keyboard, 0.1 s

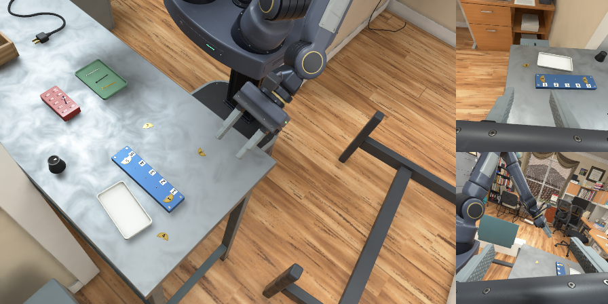R -236 469 812, 83 7 -56, -49 -40 -77, 110. L 74 630 413, -59 59 -55, -70 -3 72, 52. Camera 791, 9 85 53, 99 -11 0

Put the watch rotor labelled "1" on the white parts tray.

L> a11 f6 s4 i1 q1 l2
